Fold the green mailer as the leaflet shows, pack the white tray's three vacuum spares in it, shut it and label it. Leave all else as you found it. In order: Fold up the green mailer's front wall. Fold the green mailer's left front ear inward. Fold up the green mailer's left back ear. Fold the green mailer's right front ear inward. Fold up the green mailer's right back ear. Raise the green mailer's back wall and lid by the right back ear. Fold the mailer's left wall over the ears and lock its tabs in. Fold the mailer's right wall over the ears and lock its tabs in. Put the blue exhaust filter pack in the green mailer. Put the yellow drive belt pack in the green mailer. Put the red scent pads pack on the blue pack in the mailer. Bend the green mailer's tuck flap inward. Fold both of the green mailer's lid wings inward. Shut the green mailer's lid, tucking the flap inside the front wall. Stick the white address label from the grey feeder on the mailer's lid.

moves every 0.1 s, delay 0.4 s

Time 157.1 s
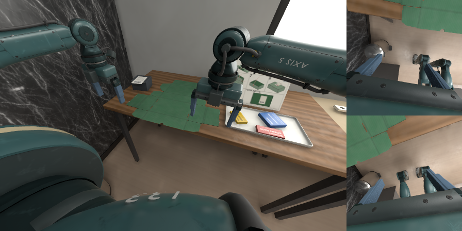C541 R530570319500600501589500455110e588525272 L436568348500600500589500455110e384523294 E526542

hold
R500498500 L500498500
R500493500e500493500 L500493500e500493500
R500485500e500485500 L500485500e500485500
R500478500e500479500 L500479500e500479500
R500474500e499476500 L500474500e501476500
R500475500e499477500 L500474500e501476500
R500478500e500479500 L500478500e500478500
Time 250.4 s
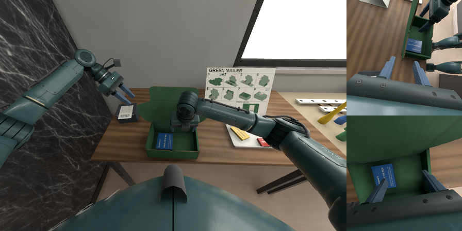C545 R514616336500597525600500501088e584574296 L450586356560580494493497400046e393561291 E500545

R564510512500490500500
R565512512500490500500
R565513512500491500500e523488474
R563512511500492500500e518489478
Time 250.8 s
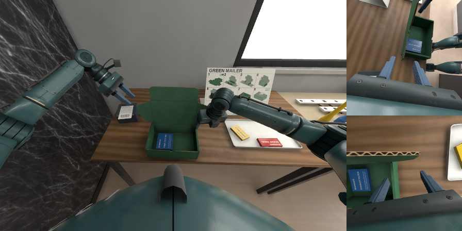C545 R543616340497597524599500513080e606568284 L450586356560580494493497400046e393561291 E500545

R561510511500493500500e514491481
R557510510500494499500
R549508508501495499500
R528504504
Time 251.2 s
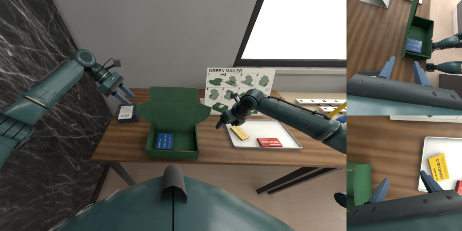C545 R571621345493597523596500527080e618564271 L450586356560580494493497400046e393561291 E500545

R510501501500499500500
hold
hold
hold
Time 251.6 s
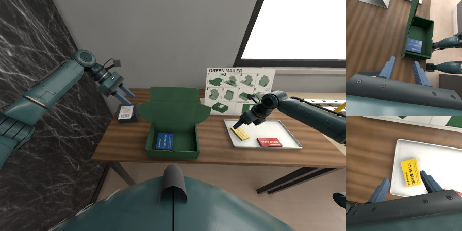C545 R595625349491597523593500536080e622561265 L450586356560580494493497400046e393561291 E500545

hold
R500519500
R500536499
R500535499
R500522500
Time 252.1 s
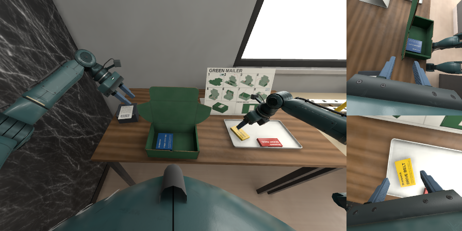C545 R597625349491597523593500536080e623561265 L450586356560580494493497400046e393561291 E500545

R500516500
R500515500
R500510500
R500503500
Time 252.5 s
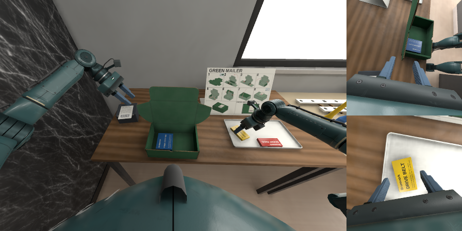C545 R597636349491597523593500536080e621565266 L450586356560580494493497400046e393561291 E500545

hold
R500500500500500500495
hold
R500500500500500500495
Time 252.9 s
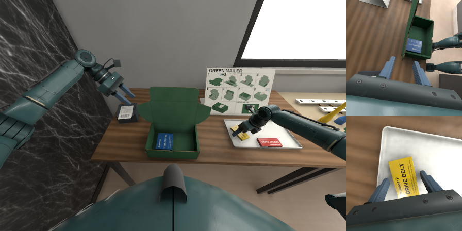C545 R597642349491597523593500536079e620568266 L450586356560580494493497400046e393561291 E500545

hold
R500500500500500500495
hold
R500500500500500500495
